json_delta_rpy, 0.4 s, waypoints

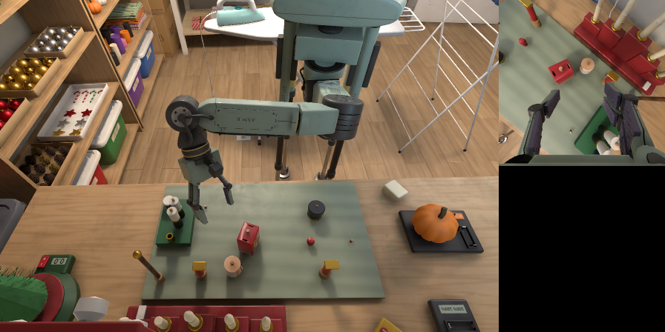R 770 -216 1040, 38 28 -88, 78 -61 14, 74. Camera 1089 -25 1651, -59 -18 -78, -23 97 -4

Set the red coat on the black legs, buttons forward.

{"arm": {"position": {"x": 11.0, "y": 76.0, "z": -26.6}, "rotation": {"roll": 3.6, "pitch": 6.8, "yaw": 28.4}}}
